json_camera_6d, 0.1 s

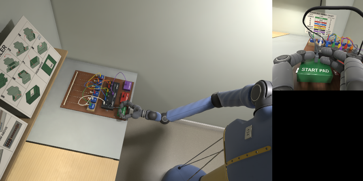R -129 139 1690, -97 -21 8, 23 -84 48, 16, tips 0 -20 159, 15 19 160, -15 19 160. Base. Camera 1557, 12 -54 -83
{"arm": {"position": [-0.129, 0.139, 1.690], "rotation": [0.036, -0.490, -0.871, 0.227, -0.845, 0.484], "gripper": 0.016, "thumb": [0.000, -0.020, 0.159], "index": [0.015, 0.019, 0.160], "middle": [-0.015, 0.019, 0.160]}, "base": [0.000, 0.000, 0.000]}

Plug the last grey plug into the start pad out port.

{"arm": {"position": [-0.127, 0.139, 1.688], "rotation": [0.036, -0.490, -0.871, 0.227, -0.845, 0.485], "gripper": 0.018, "thumb": [0.000, -0.022, 0.159], "index": [0.015, 0.020, 0.160], "middle": [-0.015, 0.021, 0.160]}, "base": [0.000, 0.000, 0.000]}
